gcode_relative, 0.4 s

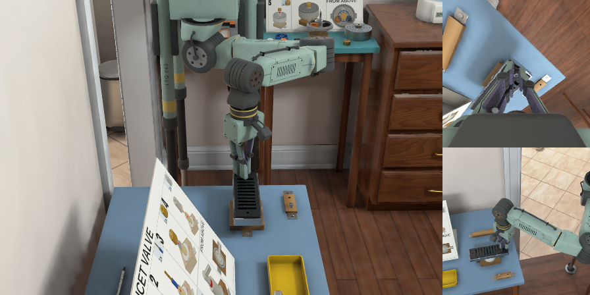R 686 129 909, 0 0 -100, -68 73 0, 8. Base. Camera 1890 156 1674, -86 -6 -51, -6 100 -1

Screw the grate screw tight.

G91 G1 X-1.7 Y3.2 Z-0.1 A-0.2 B0.0 C-28.8 S0.0
